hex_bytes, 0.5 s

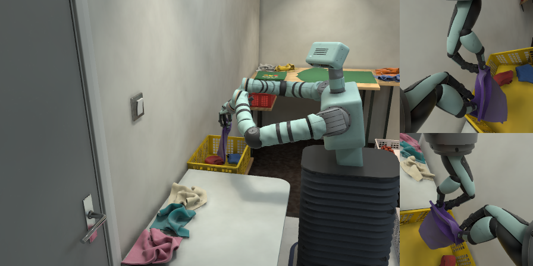R 125 663 1913, -7 100 -2, -98 -8 -18, 3, tips 13 34 104, 18 48 106, 3 50 104. L 105 677 1844, -5 100 6, 72 7 -69, 2, tips 13 -24 104, 18 -39 105, 3 -38 105. Base. Camera 997, -1 36 93, 100 3 0

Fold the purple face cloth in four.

80E7E585D7E8800800FFE80080080080080080080080080080982585E80F7F27FBFFF800800800800800800800800800800800800
